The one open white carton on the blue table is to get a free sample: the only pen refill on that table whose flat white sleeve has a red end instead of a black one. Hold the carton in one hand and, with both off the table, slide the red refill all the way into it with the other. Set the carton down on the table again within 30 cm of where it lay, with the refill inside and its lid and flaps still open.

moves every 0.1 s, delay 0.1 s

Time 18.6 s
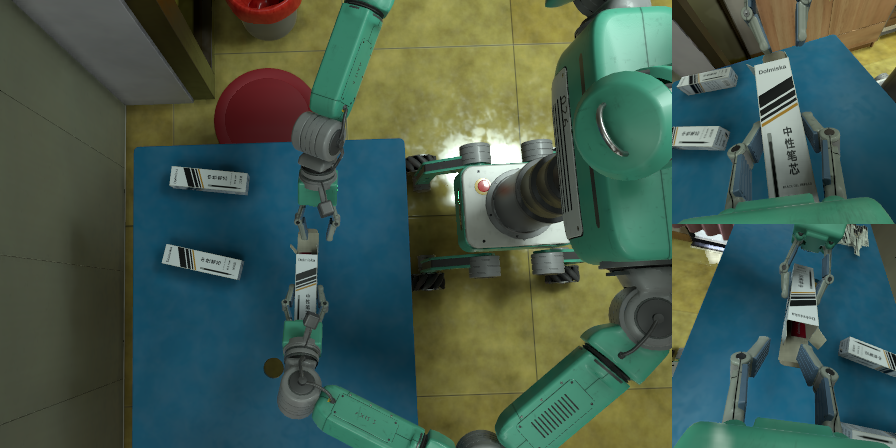C583 R491805287497570429400499503036e530750400 L485814257503557582600500496041e564772184

hold
hold
hold
R501497505
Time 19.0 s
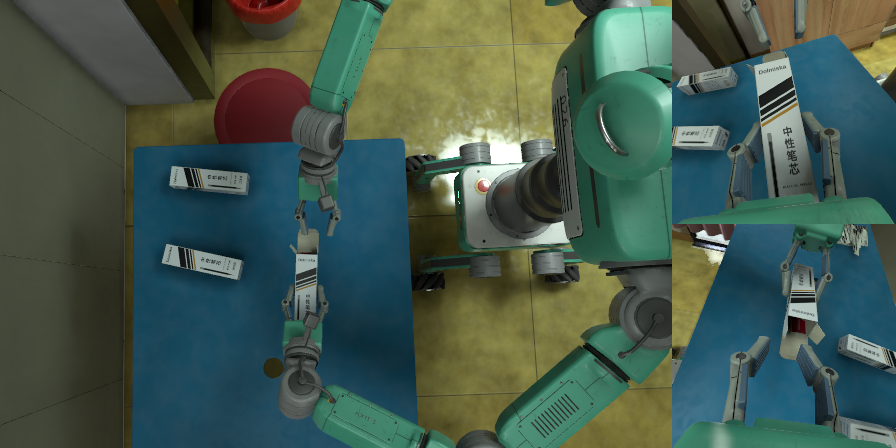C583 R491804288497570429400499503036e530750401 L485814256503557582600500496041e564772184

R501495510 L501499501499500500500
R501493517501500500500e502494510 L500501502497500500500
R502491524 L498505502494500500500
R502489530502500500500 L496510503489500500500
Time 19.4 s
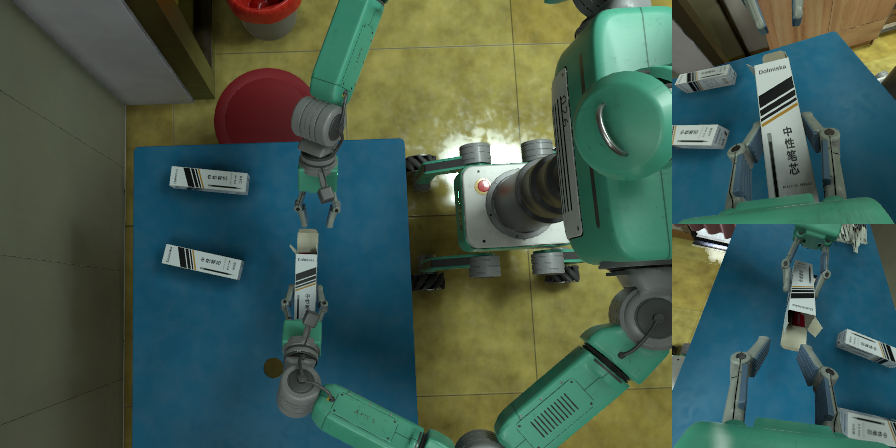C583 R491802294497571430400499503036e532747407 L485816257503561579600500496041e563771185

R502488533503501500500 L495514503486500501500
R503489531 L495518503487500501500
R503490527502500499500 L497522502490500501500
R501493519 L499524501494500501500
